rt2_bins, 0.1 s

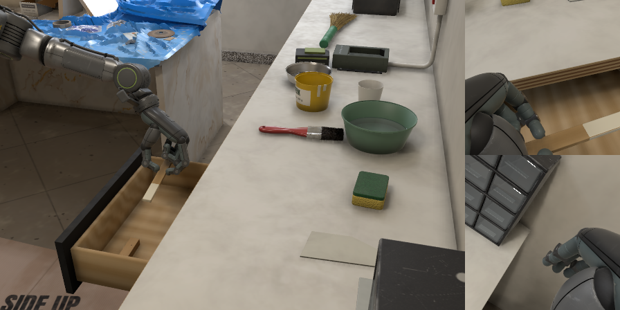R 687 -496 1124, 0 0 -100, 100 0 0, 114, tips 18 -13 147, 25 124 148, 5 125 149, -15 125 145, -33 123 122. L 416 531 857, -6 -42 -91, -99 -11 12, 7, tips 21 -37 128, 21 -69 130, 8 -53 74, -12 -51 67, -26 -50 60. Camera 879 -454 1526, -24 83 -50, 96 27 -1

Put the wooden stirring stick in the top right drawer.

0 128 128 128 128 128 128 0 128 128 128 128 128 128 128 128 128 128 128 128 128 128 128 124 130 111 128 130 124 255 128 128 128 128 128 128 128 128 128 128 128 128 128 128 128
